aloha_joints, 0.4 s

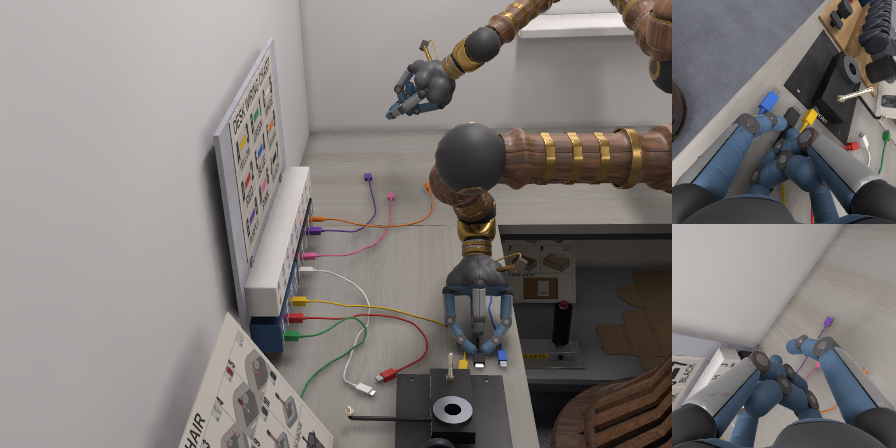R joints 77 108 -99 131 44 -54 -95, 715 -401 244, 77 -10 -63, -62 8 -78, 0, tips 0 27 137, 18 0 179, 0 -26 94, -17 0 179. L joints 19 99 -128 118 89 -99 10, 489 241 12, -4 74 -67, -4 67 74, 0, tips 0 -26 137, 12 4 178, 0 25 95, -13 4 178. Torso joints 187. Base. Camera 508 1443 962, 17 -85 -49, -98 -17 -6
[0.339, 1.736, -2.236, 2.066, 1.550, -1.728, 0.181, 0.00, 0.000, -0.026, 0.137, 0.012, 0.004, 0.178, 0.000, 0.025, 0.095, -0.013, 0.004, 0.178, 1.351, 1.892, -1.726, 2.283, 0.765, -0.939, -1.655, 0.00, 0.000, 0.027, 0.137, 0.018, 0.000, 0.179, 0.000, -0.026, 0.094, -0.017, 0.000, 0.179, 0.187, 0.000, 0.000, 0.000]

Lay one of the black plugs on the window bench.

[0.361, 1.741, -2.235, 2.078, 1.540, -1.713, 0.173, 0.00, 0.000, -0.034, 0.122, -0.008, -0.007, 0.165, 0.000, 0.025, 0.110, 0.007, -0.007, 0.165, 1.350, 1.894, -1.725, 2.283, 0.768, -0.939, -1.656, 0.00, 0.000, 0.035, 0.121, 0.018, 0.000, 0.179, 0.000, -0.025, 0.110, -0.017, 0.000, 0.178, 0.186, 0.000, 0.000, 0.000]
